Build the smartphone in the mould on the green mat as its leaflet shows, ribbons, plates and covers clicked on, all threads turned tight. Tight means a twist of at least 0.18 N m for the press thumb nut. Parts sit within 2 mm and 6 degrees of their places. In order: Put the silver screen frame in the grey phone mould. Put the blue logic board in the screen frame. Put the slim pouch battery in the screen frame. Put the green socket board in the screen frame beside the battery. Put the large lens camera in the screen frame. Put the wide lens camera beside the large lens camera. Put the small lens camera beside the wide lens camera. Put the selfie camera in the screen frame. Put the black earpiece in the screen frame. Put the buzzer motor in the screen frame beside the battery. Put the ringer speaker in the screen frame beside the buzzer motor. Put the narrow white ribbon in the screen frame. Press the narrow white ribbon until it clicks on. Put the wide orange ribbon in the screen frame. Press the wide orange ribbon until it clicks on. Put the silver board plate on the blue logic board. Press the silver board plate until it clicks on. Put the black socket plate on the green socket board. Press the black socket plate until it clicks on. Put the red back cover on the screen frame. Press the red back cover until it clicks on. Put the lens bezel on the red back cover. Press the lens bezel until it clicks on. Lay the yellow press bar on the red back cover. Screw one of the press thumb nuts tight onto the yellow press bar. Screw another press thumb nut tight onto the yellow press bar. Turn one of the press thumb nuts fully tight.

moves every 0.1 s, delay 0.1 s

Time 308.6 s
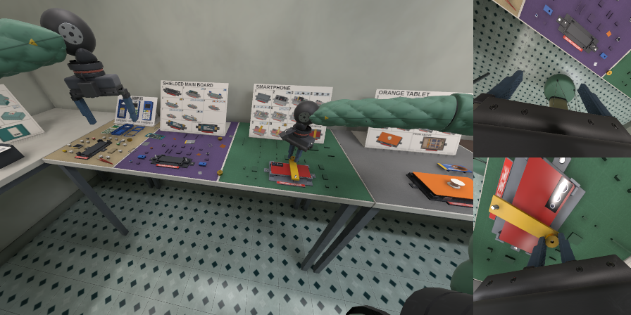C538 R566611392500600501459499591025e669531322 L405554368500600500598500518110e322526277

R500498499500543500500
R500498499500532500500
R500498499500517500500
R500498498500506500500
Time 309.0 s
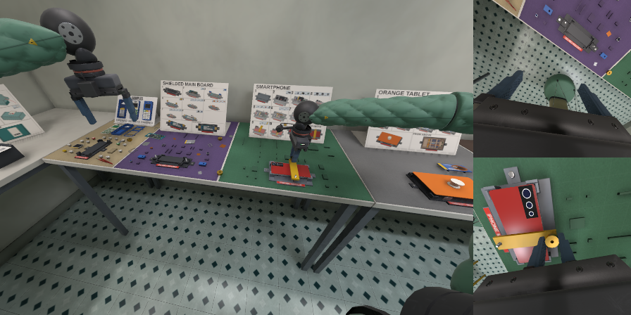C538 R566611392500600500515500599025e669531322 L405554368500600500598500518110e322526278

hold
hold
R500498499500499500510
R500498499500499500508
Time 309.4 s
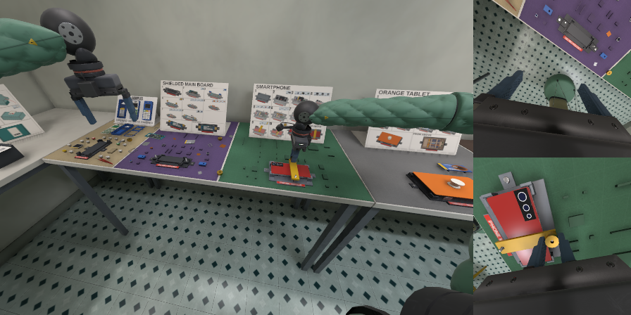C538 R566611392500600500517500599025e669531322 L405554368500600500598500518110e322526277

hold
hold
R500499499500498500500
R500499499500488500500e496497505
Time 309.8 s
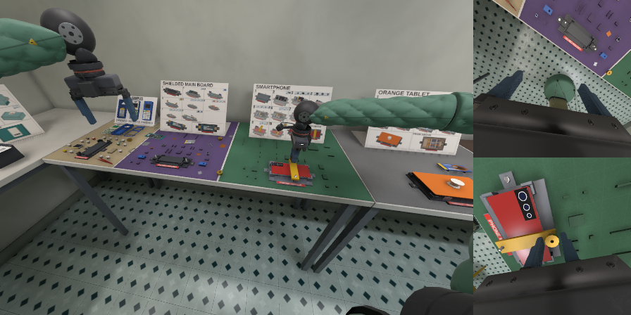C538 R566611392500600500515500599033e669531322 L405554368500600500598500518110e322526278

R500499499500476500500
R499498499500462500500
R499498498500450500500e497502505
R500498499500446500500
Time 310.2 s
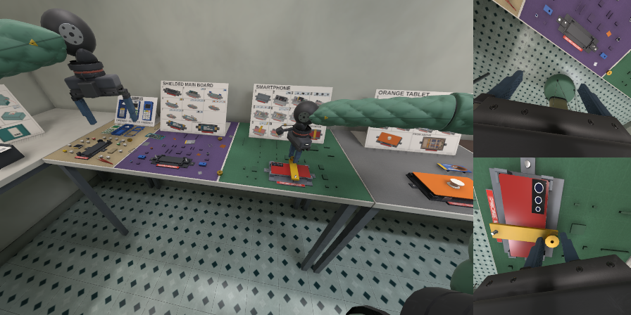C538 R566612392500600500472500596033e669532322 L405554368500600500598500518110e322526278

R500499499500445500500e497501505
R500499499500444500500
R500498499501445500500e496500505
R500499499501445500500
